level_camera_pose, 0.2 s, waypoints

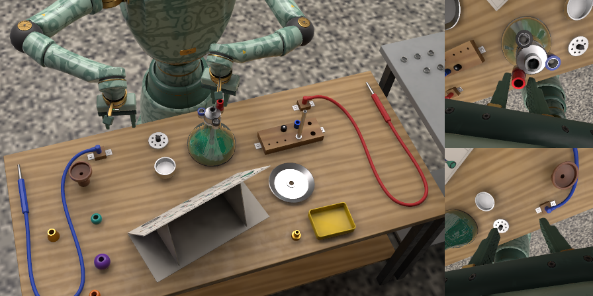R -267 1465 1038, 0 100 -1, -100 0 -9, 68. L 38 1485 1150, 1 100 0, -96 1 29, 28. Base. Camera 1719, 3 84 55, 100 -3 0
R433866510500600499400500491068 L509871538501600500404501529028 B500500500

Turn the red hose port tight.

L509871538501600500401501484028
